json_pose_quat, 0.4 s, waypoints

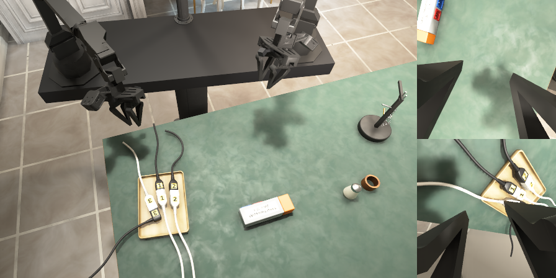R 472 -198 973, 45 16 -88, 46 80 38, 35. L 447 200 1067, 35 -24 -91, -93 -22 -30, 46. Camera 967 -32 1644, -52 6 -85, 13 99 -1
{"right": {"position": [0.472, -0.198, 0.973], "rotation": [0.199, 0.278, 0.929, 0.144], "gripper": 0.035}, "left": {"position": [0.447, 0.200, 1.067], "rotation": [0.020, -0.750, 0.626, -0.214], "gripper": 0.046}}

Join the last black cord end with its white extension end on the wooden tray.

{"right": {"position": [0.439, -0.206, 0.995], "rotation": [0.129, 0.334, 0.916, 0.180], "gripper": 0.034}, "left": {"position": [0.447, 0.199, 1.068], "rotation": [0.018, -0.748, 0.629, -0.212], "gripper": 0.045}}
